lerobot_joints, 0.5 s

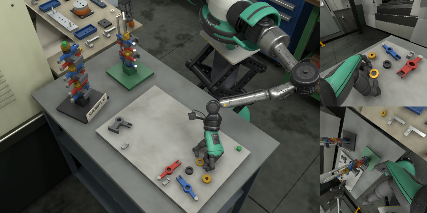R joints 0 76 30 119 122 -81 105, 403 -236 247, -2 99 -17, 40 -15 -90, 96, tips 15 -12 123, 21 106 124, 4 106 125, -13 107 122, -28 104 102. L joints 105 86 -115 113 35 -73 138, 500 486 17, 47 -2 -88, -7 -100 -2, 26, tips 16 -19 106, 16 -76 107, 6 -43 74, -10 -40 66, -22 -39 60. Torso joints 229. Base. Camera 918 925 1079, -31 -55 -77, -86 50 -1
{"right_j1.pos": 0.2, "right_j2.pos": 76.3, "right_j3.pos": 29.8, "right_j4.pos": 119.2, "right_j5.pos": 121.6, "right_j6.pos": -81.0, "right_j7.pos": 104.9, "right_grip.pos": 100, "right_thumb_x.pos": 15.0, "right_thumb_y.pos": -12.0, "right_thumb_z.pos": 123.1, "right_index_x.pos": 21.1, "right_index_y.pos": 105.7, "right_index_z.pos": 124.2, "right_middle_x.pos": 4.0, "right_middle_y.pos": 106.2, "right_middle_z.pos": 125.3, "right_ring_x.pos": -12.5, "right_ring_y.pos": 106.7, "right_ring_z.pos": 121.6, "right_little_x.pos": -28.2, "right_little_y.pos": 104.4, "right_little_z.pos": 102.2, "left_j1.pos": 104.7, "left_j2.pos": 85.9, "left_j3.pos": -114.8, "left_j4.pos": 113.4, "left_j5.pos": 35.0, "left_j6.pos": -73.3, "left_j7.pos": 138.2, "left_grip.pos": 27, "left_thumb_x.pos": 16.4, "left_thumb_y.pos": -18.5, "left_thumb_z.pos": 106.3, "left_index_x.pos": 16.4, "left_index_y.pos": -75.6, "left_index_z.pos": 107.4, "left_middle_x.pos": 6.4, "left_middle_y.pos": -43.3, "left_middle_z.pos": 74.2, "left_ring_x.pos": -10.0, "left_ring_y.pos": -40.0, "left_ring_z.pos": 66.1, "left_little_x.pos": -21.6, "left_little_y.pos": -38.7, "left_little_z.pos": 59.7, "t1.pos": 229.5, "forward.pos": 0.0, "left.pos": 0.0, "turn_left.pos": 0.0}

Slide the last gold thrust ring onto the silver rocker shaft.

{"right_j1.pos": 0.3, "right_j2.pos": 76.5, "right_j3.pos": 29.7, "right_j4.pos": 119.2, "right_j5.pos": 121.7, "right_j6.pos": -80.8, "right_j7.pos": 104.9, "right_grip.pos": 100, "right_thumb_x.pos": 14.9, "right_thumb_y.pos": -11.9, "right_thumb_z.pos": 123.1, "right_index_x.pos": 21.1, "right_index_y.pos": 105.6, "right_index_z.pos": 124.2, "right_middle_x.pos": 3.9, "right_middle_y.pos": 106.2, "right_middle_z.pos": 125.3, "right_ring_x.pos": -12.6, "right_ring_y.pos": 106.7, "right_ring_z.pos": 121.6, "right_little_x.pos": -28.2, "right_little_y.pos": 104.3, "right_little_z.pos": 102.2, "left_j1.pos": 104.5, "left_j2.pos": 85.8, "left_j3.pos": -114.9, "left_j4.pos": 113.1, "left_j5.pos": 34.9, "left_j6.pos": -73.3, "left_j7.pos": 138.4, "left_grip.pos": 17, "left_thumb_x.pos": 16.4, "left_thumb_y.pos": -23.5, "left_thumb_z.pos": 106.3, "left_index_x.pos": 17.8, "left_index_y.pos": -65.8, "left_index_z.pos": 107.4, "left_middle_x.pos": 6.4, "left_middle_y.pos": -43.6, "left_middle_z.pos": 73.8, "left_ring_x.pos": -10.0, "left_ring_y.pos": -40.0, "left_ring_z.pos": 66.0, "left_little_x.pos": -21.4, "left_little_y.pos": -38.7, "left_little_z.pos": 59.6, "t1.pos": 229.4, "forward.pos": 0.2, "left.pos": 0.0, "turn_left.pos": 0.0}
